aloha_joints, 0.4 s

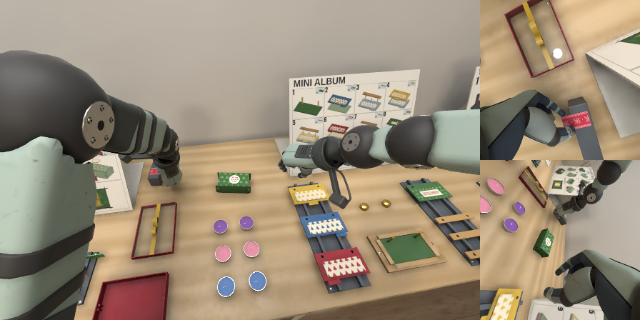R joints 163 27 19 127 6 -6 -70, 467 -132 136, 32 -13 -94, 45 89 3, 16, tips 12 20 105, 13 60 106, 5 37 62, -8 34 55. L joints 142 -11 -2 103 3 -25 -137, 545 237 42, 65 50 -57, 45 35 82, 12, tips 13 -22 104, 13 -56 105, 6 -37 62, -8 -34 56. Torso joints 590. Base. Head 0 46. Camera 134 -1 524, 69 0 -72, 0 -100 0
[2.477, -0.198, -0.026, 1.799, 0.049, -0.441, -2.391, 0.15, 0.013, -0.022, 0.104, 0.013, -0.056, 0.105, 0.006, -0.037, 0.062, -0.008, -0.034, 0.056, 2.849, 0.466, 0.337, 2.213, 0.108, -0.112, -1.220, 0.20, 0.012, 0.020, 0.105, 0.013, 0.060, 0.106, 0.005, 0.037, 0.062, -0.008, 0.034, 0.055, 0.590, 0.000, 0.000, 0.000, 0.000, 0.801]

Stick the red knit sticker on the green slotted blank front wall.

[2.476, -0.198, -0.026, 1.798, 0.049, -0.440, -2.391, 0.07, 0.013, -0.026, 0.104, 0.013, -0.052, 0.105, 0.005, -0.037, 0.062, -0.008, -0.034, 0.056, 2.849, 0.466, 0.337, 2.213, 0.108, -0.112, -1.220, 0.20, 0.012, 0.020, 0.105, 0.013, 0.060, 0.106, 0.005, 0.037, 0.062, -0.008, 0.034, 0.055, 0.590, 0.000, 0.000, 0.000, 0.000, 0.802]
